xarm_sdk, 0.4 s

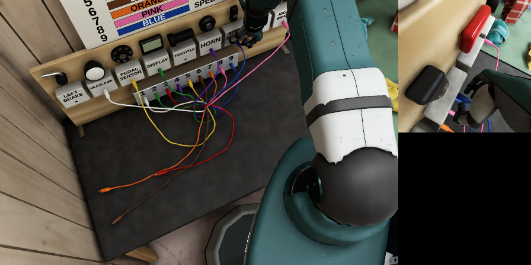R 383 -539 176, 57 19 -80, -60 -57 -57, 14, tips 17 27 107, 17 67 108, 6 44 71. Base. Camera 188 181 990, 21 -39 -90, -92 -39 -4
arm.set_servo_cartesian([382.5, -539.4, 176.2, -144.6, -12.3, -54.9])
arm.set_gripper_position(122)
arm.move_thumb(17.0, 26.6, 106.9)
arm.move_index(17.4, 66.6, 107.9)
arm.move_middle(6.3, 44.2, 70.8)
base.move(0.0, 0.0, 0.0)

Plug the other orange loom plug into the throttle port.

arm.set_servo_cartesian([344.8, -502.6, 219.0, -144.9, -12.8, -55.5])
arm.set_gripper_position(117)
arm.move_thumb(17.0, 27.0, 106.9)
arm.move_index(17.4, 66.4, 108.0)
arm.move_middle(6.1, 43.9, 74.0)
base.move(0.1, -0.1, 0.0)
